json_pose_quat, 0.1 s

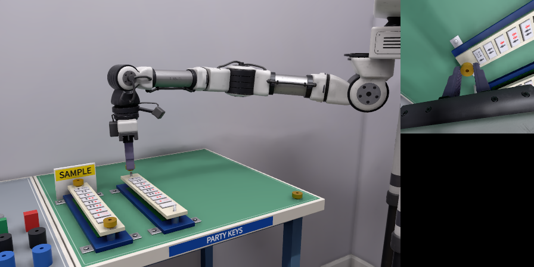R 792 384 891, -3 0 -100, -59 80 2, 24. Base. Camera 239 1177 1186, 39 -89 -22, -92 -40 -1
{"arm": {"position": [0.792, 0.384, 0.891], "rotation": [0.014, 0.313, -0.950, -0.005], "gripper": 0.024}, "base": [0.000, 0.000, 0.000]}

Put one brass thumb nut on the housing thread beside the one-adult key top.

{"arm": {"position": [0.792, 0.384, 0.886], "gripper": 0.017}}
